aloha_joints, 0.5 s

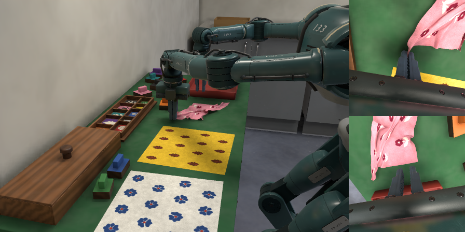R joints 80 46 -82 97 -97 91 -40, 483 -222 70, 0 0 -100, 100 1 0, 14. L joints 81 -2 -91 51 84 -84 -37, 547 -30 22, -1 0 -100, -100 0 1, 2. Torso joints 317. Base. Camera 279 1020 490, 22 -89 -40, -97 -24 0
[1.420, -0.034, -1.595, 0.893, 1.472, -1.463, -0.637, 0.02, 1.392, 0.810, -1.432, 1.690, -1.688, 1.592, -0.707, 0.13, 0.317, 0.000, 0.000, 0.000]

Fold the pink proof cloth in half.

[1.419, -0.034, -1.595, 0.893, 1.472, -1.463, -0.637, 0.01, 1.355, 0.770, -1.450, 1.636, -1.723, 1.549, -0.718, 0.13, 0.317, 0.000, 0.000, 0.000]
